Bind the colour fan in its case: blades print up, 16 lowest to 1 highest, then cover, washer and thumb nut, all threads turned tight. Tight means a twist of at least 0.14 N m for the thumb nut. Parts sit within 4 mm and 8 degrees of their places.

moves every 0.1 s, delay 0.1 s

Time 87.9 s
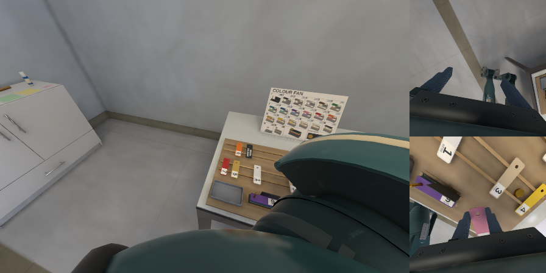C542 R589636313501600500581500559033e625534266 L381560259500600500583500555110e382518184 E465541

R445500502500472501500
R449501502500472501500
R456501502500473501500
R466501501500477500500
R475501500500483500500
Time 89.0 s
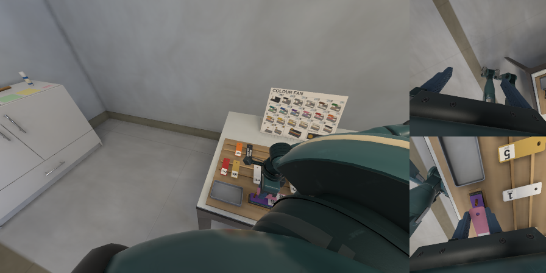C542 R560636314500600500532500595033e621541292 L381560259500600500583500555110e382518184 E465541

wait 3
R496501501
R493503502
R492504503500501500500
R493505502
R496505501
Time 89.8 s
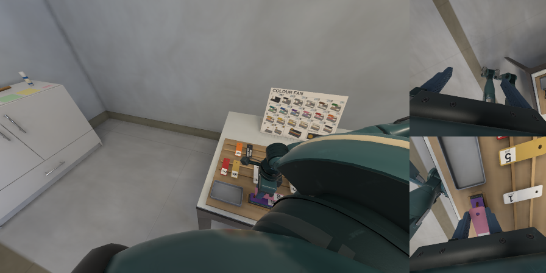C542 R557637315500600500533500594033e619543297 L381560259500600500583500555110e382518184 E465541

R498505501
R500506500
R500507500
R500510500
R500512500
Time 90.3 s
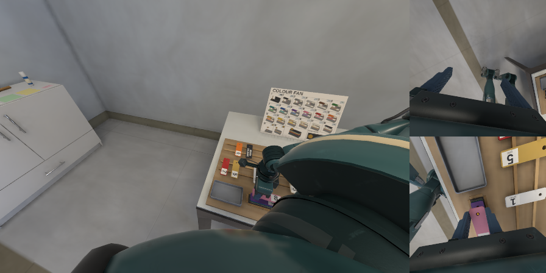C542 R556641315500600500533500594033e617544300 L381560259500600500583500555110e382518184 E465541

R500513500
R500513500
R500511500
R500509500500499500500
hold
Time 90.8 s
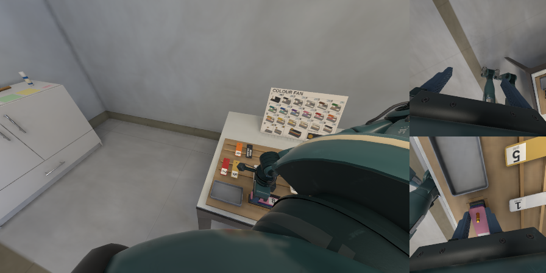C542 R556647315500600500533500594033e615546304 L381560259500600500583500555110e382518184 E465541

R500501500500499500500
R500500500
hold
R500500500500500500510
R500500500500500500507
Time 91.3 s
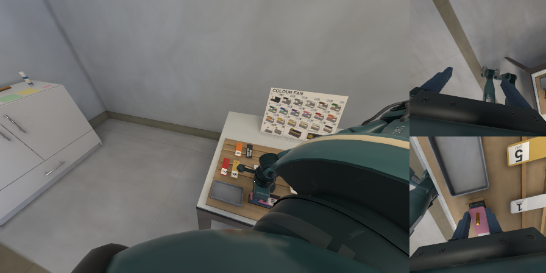C542 R556648315500600500532500595034e615546305 L381560259500600500583500555110e382518184 E465541

hold
hold
R500499500
R500492500
R500483500
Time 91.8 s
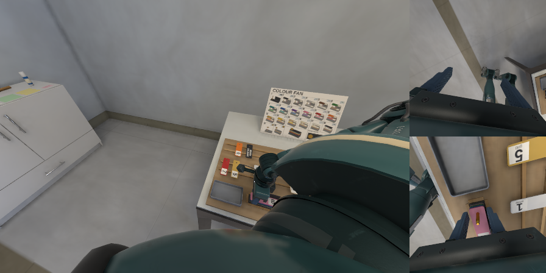C542 R556648315500600500532500595040e615546304 L381560259500600500583500555110e382518184 E465541

R500475500
R499471502500501500500e511495481
R495476512500506500500
R490484522500512500500
R487493529499520499500
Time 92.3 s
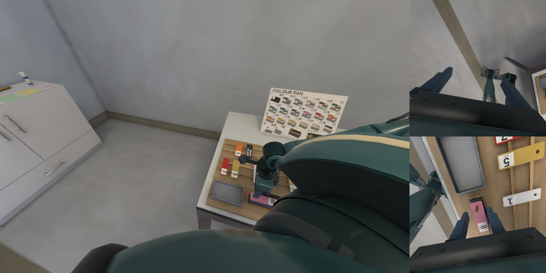C542 R555635319500600500538500593040e618544299 L381560259500600500583500555110e382518185 E465541

R486499531499526500500
R486502532500528500500
R486503532501528500500
R486505532501529500500
R486506532501529500500
